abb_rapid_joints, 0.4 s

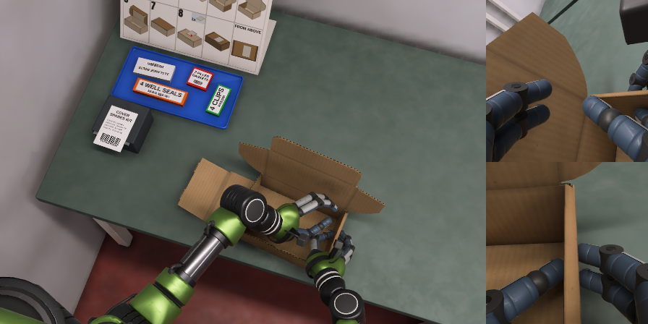R joints -8 -16 84 74 -30 27, 497 -131 900, 81 -7 -59, -8 -100 0, 6, tips 0 -8 143, 12 15 145, -12 15 144. L joints -21 1 88 39 -75 -18, 513 -94 1010, 54 -76 -36, -64 -10 -76, 26, tips 0 22 146, 12 -21 147, -12 -21 147. Torso joints 823. Base. Camera 140 -11 2218, 34 11 -94, 30 -95 0
T_ROB_R: MoveAbsJ [-8.5,-16.4,84.4,74.1,-30.3,26.9], vmax, fine, tool0;
T_ROB_R: g_MoveTo 6.0;
T_ROB_R: Set_thumb [0.0,-8.2,142.6];
T_ROB_R: Set_index [11.5,14.6,145.2];
T_ROB_R: Set_middle [-11.5,15.1,143.7];
T_ROB_L: MoveAbsJ [-21.1,0.5,87.8,38.6,-75.0,-17.8], vmax, fine, tool0;
T_ROB_L: g_MoveTo 25.6;
T_ROB_L: Set_thumb [0.0,21.7,145.9];
T_ROB_L: Set_index [11.5,-20.8,146.9];
T_ROB_L: Set_middle [-11.5,-21.3,146.8];
Set_torso [823.2];
Set_base [0.0,0.0,0.0];

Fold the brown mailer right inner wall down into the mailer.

T_ROB_R: MoveAbsJ [-8.3,-16.4,83.7,75.2,-30.5,25.4], vmax, fine, tool0;
T_ROB_R: g_MoveTo 0.0;
T_ROB_R: Set_thumb [0.0,7.6,135.0];
T_ROB_R: Set_index [11.5,-13.1,129.4];
T_ROB_R: Set_middle [-11.5,8.3,141.6];
T_ROB_L: MoveAbsJ [-26.3,15.8,68.1,26.2,-73.1,-63.2], vmax, fine, tool0;
T_ROB_L: g_MoveTo 8.5;
T_ROB_L: Set_thumb [0.0,12.0,146.0];
T_ROB_L: Set_index [11.5,-11.4,146.9];
T_ROB_L: Set_middle [-11.5,-13.4,146.8];
Set_base [-0.1,0.0,0.0];
